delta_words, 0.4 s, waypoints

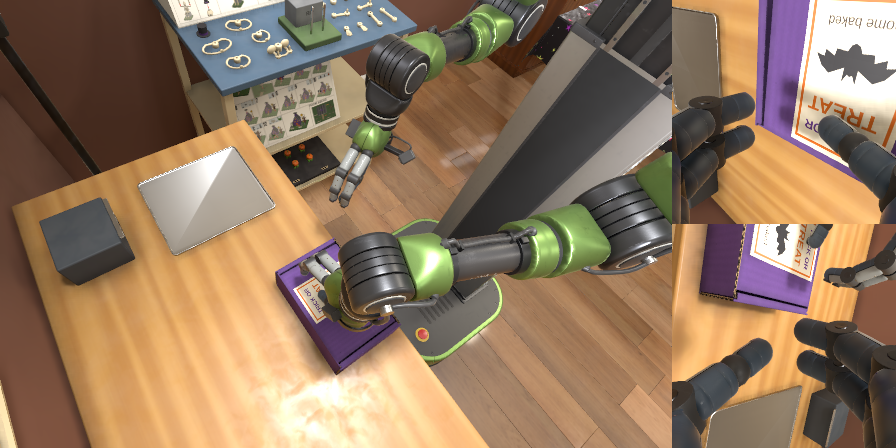R 72 545 383, -38 64 -67, -32 -77 -56, 14, tips 0 -16 145, 12 15 146, -12 15 147. L 32 593 234, -38 76 53, 44 65 -62, 40, tips 0 31 147, 12 -26 146, -12 -26 146. Base. Camera 1486, 9 86 51, 99 -11 0

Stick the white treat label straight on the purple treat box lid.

R right 1 away 1 tipaway 0 open 1t500500500i500500500m500500500 L right 45 down 5 away 33 tipnear 2 tipright 1 close 3t500497499i500500500m500500500 B500500500
